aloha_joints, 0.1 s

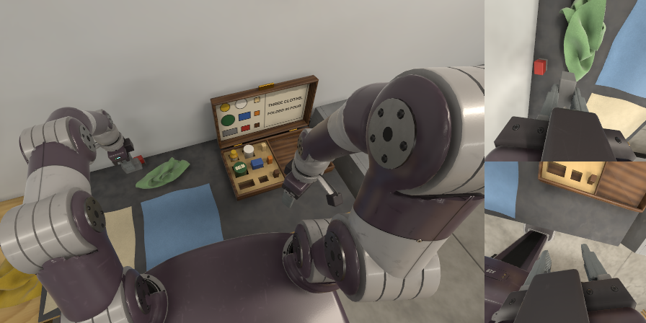R joints 12 -14 22 145 0 27 -41, 232 -224 256, 0 -1 -100, 50 -87 1, 61. L joints 10 41 40 52 0 46 -91, 546 271 122, 2 0 -100, -99 -16 -2, 27. Torso joints 834. Base. Head -14 57. Camera 10 -16 836, 52 -13 -84, -25 -97 0
[0.167, 0.720, 0.699, 0.907, -0.001, 0.796, -1.581, 0.29, 0.205, -0.242, 0.380, 2.526, -0.008, 0.472, -0.720, 0.65, 0.834, 0.000, 0.000, 0.000, -0.250, 1.000]

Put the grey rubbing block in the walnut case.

[0.072, 0.626, 0.761, 0.999, 0.001, 0.742, -1.492, 0.24, 0.205, -0.242, 0.380, 2.525, -0.007, 0.471, -0.721, 0.65, 0.834, 0.000, 0.000, 0.000, -0.250, 0.999]
